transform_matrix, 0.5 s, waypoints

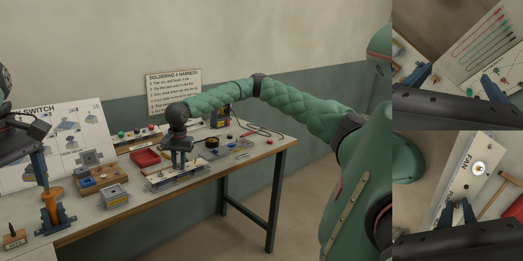R 658 -221 55, 0 0 -100, 100 9 0, 21. L 754 313 262, 0 0 -100, 0 100 0, 110. Base. Camera 324 563 535, 30 -88 -37, -95 -31 -1
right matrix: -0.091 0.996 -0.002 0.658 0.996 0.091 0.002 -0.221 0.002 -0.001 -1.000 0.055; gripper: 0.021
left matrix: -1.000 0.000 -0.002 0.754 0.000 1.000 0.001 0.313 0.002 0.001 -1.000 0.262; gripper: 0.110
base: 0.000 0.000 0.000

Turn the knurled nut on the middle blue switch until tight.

right matrix: 0.058 0.998 -0.002 0.658 0.998 -0.058 0.002 -0.221 0.002 -0.002 -1.000 0.055; gripper: 0.031
